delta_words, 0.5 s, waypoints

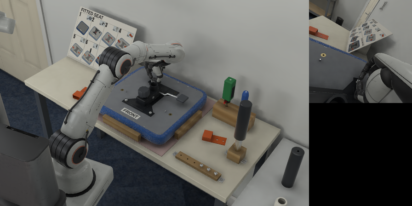R -2 1224 1665, -4 100 7, -50 -8 86, 0, tips 24 52 155, 26 79 157, 9 63 91, -14 59 82, -31 58 74. Base. Camera 1298, 0 64 77, 100 0 0

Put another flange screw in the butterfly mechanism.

R right 0 open 7t500494500i499507500m500499512r500499506l501496506 B500500500
